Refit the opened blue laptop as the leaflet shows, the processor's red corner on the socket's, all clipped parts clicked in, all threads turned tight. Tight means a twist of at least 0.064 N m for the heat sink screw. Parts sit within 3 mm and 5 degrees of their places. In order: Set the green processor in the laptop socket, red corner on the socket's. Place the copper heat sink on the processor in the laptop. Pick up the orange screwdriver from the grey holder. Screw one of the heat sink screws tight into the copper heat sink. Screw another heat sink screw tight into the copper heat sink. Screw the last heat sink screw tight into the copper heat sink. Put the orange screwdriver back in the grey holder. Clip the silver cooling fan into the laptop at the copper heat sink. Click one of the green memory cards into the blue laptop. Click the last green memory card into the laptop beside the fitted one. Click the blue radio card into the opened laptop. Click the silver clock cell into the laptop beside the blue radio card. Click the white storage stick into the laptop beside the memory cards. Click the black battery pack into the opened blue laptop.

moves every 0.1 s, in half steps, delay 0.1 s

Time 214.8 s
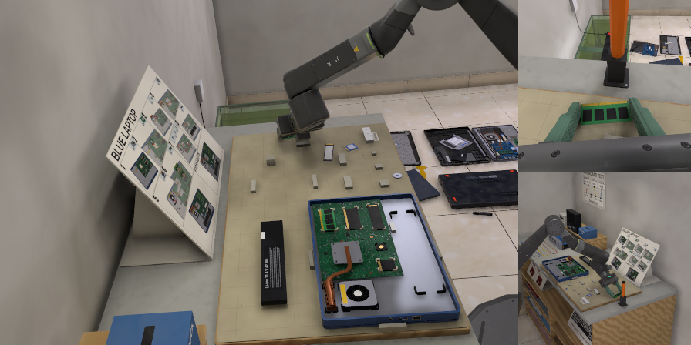C533 R504673561484563576598500521066e578567509

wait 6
R502500499
hold
hold
R504478489501498502500
R506458476504492505500
R515450447508480503500
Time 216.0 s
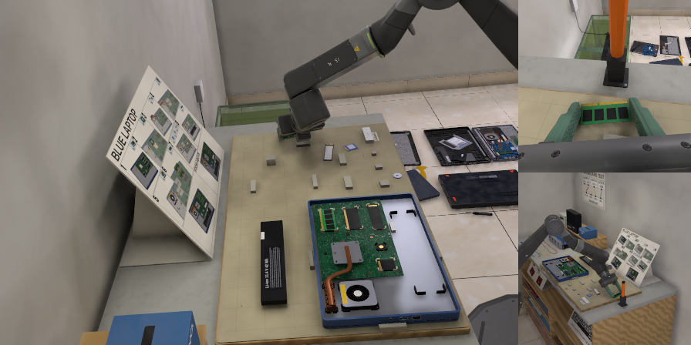C533 R504672560483563576598500522066e578566508

R522460419510470502500
R525470401510462502500
R526480397510460502500
R528484396508458501500
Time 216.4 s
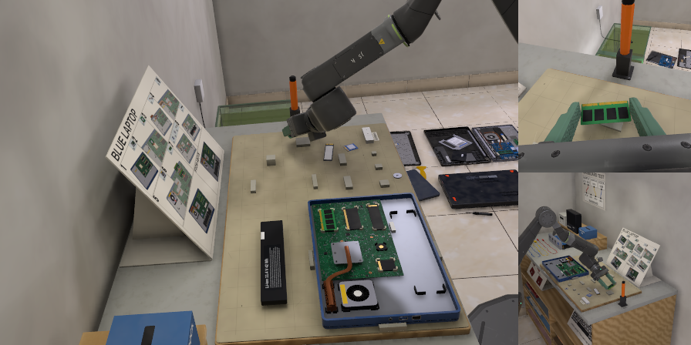C533 R508663544465557574591500542066e586555498

R527488394506456500500
R527492394502456499500
R527494394500456500500
R528496396499456498500
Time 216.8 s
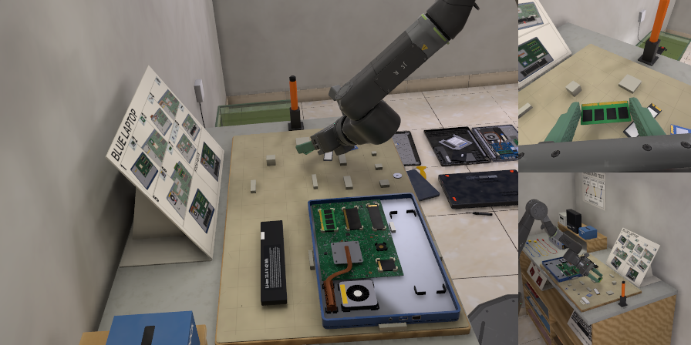C533 R513661521442554561572498570066e595547486

R528498396497456497500
R527500394497456497500
R527502394496456495500
R527504394496458495500
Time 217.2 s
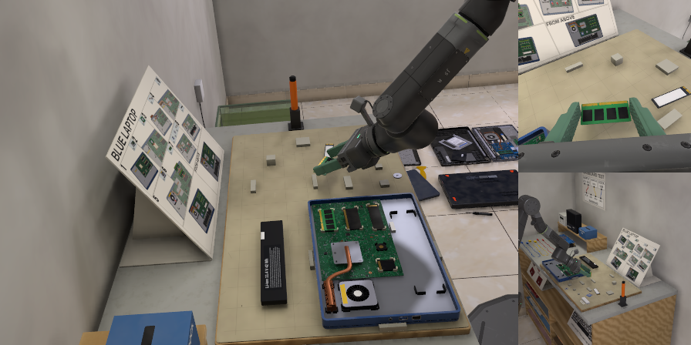C533 R519661497426556538544498590066e602542477

R528506396495460494500
R526508400495462494500
R523512408496466493500
R518516426498472494500
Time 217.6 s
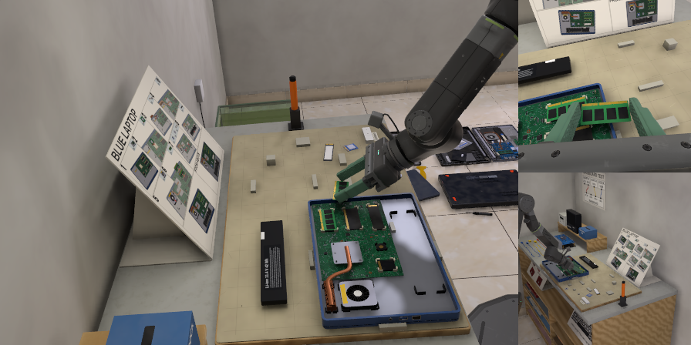C533 R525662474421560512515500599066e607540470

R515516447499480496500
R509510471
hold
R501498502500500500500
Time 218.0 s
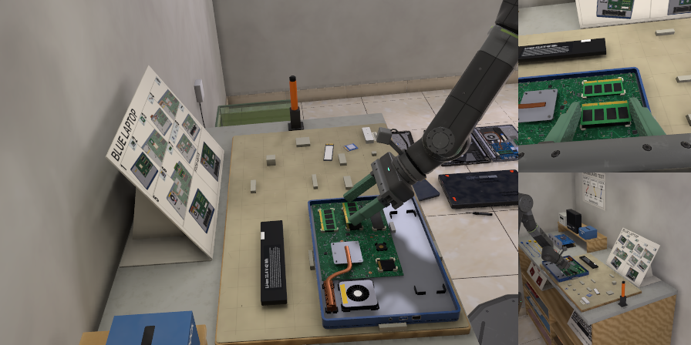C533 R528666461422563500500500600066e607541465

hold
hold
hold
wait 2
R501498504
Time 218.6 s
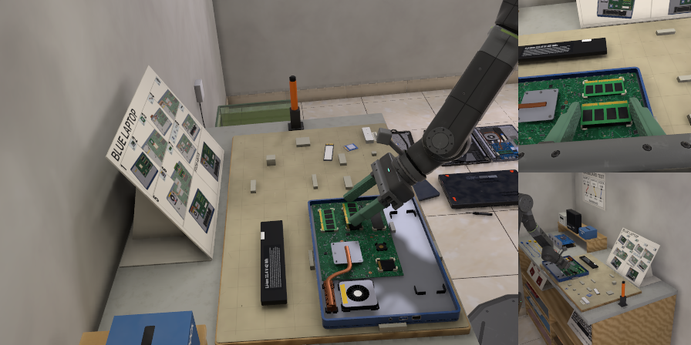C533 R528666461422563500500500600066e607541465

hold
hold
hold
R503504500
R503510497500498500500
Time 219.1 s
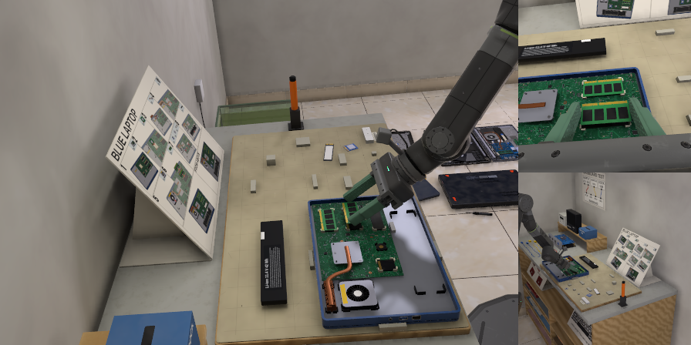C533 R527666461422563500500500600066e607541465

R503512497
R503510500
R503508503
R501508502
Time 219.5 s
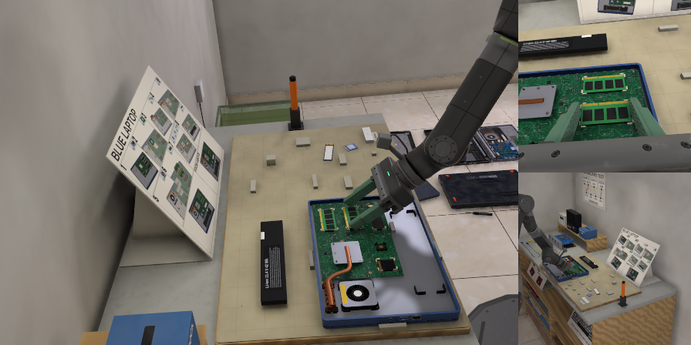C533 R528668461422563500499500600066e605543464

R500512503
R498512501
R498514501
hold
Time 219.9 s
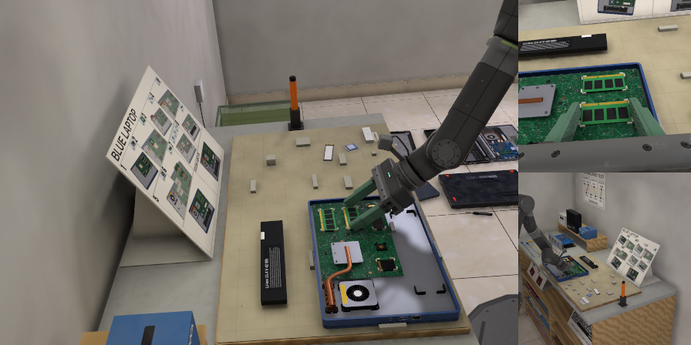C533 R528669461421562500499500600066e604543463

hold
R501506502499500496510
R501502502499500496507
R501500502
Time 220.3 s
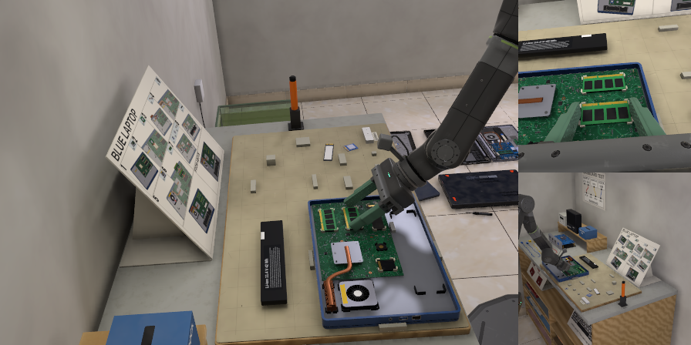C533 R528669461422562499499500600066e604543463

hold
hold
hold
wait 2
R505482512502500499500
